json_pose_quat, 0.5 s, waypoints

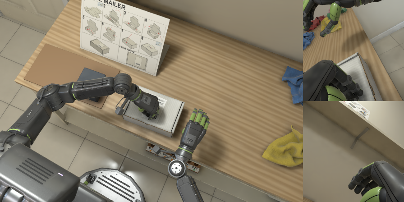R 528 -238 984, 87 13 -48, 49 -4 87, 30, tips 15 24 125, 21 69 125, 4 69 125, -13 70 122, -28 72 109. L 468 -64 889, -9 -7 -99, -21 98 -5, 0, tips 13 -42 119, 24 -51 126, 4 -49 124, -12 -51 121, -28 -53 109. Base. Camera 126 -263 2058, 32 18 -93, 48 -88 0
{"right": {"position": [0.528, -0.238, 0.984], "rotation": [0.311, 0.598, 0.618, 0.405], "gripper": 0.030, "thumb": [0.015, 0.024, 0.125], "index": [0.021, 0.069, 0.125], "middle": [0.004, 0.069, 0.125], "ring": [-0.013, 0.070, 0.122], "little": [-0.028, 0.072, 0.109]}, "left": {"position": [0.468, -0.064, 0.889], "rotation": [0.049, 0.107, -0.993, 0.028], "gripper": 0.000, "thumb": [0.013, -0.042, 0.119], "index": [0.024, -0.051, 0.126], "middle": [0.004, -0.049, 0.124], "ring": [-0.012, -0.051, 0.121], "little": [-0.028, -0.053, 0.109]}, "base": [0.000, 0.000, 0.000]}

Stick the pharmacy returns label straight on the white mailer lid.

{"right": {"position": [0.527, -0.237, 0.984], "rotation": [0.311, 0.594, 0.620, 0.407], "index": [0.022, 0.069, 0.125], "little": [-0.027, 0.072, 0.110]}, "left": {"position": [0.466, -0.062, 0.883], "rotation": [0.055, 0.105, -0.993, 0.024], "thumb": [0.012, -0.040, 0.121], "index": [0.022, -0.049, 0.126], "middle": [0.004, -0.050, 0.125], "ring": [-0.012, -0.051, 0.122], "little": [-0.028, -0.052, 0.109]}, "base": [0.000, 0.001, 0.000]}
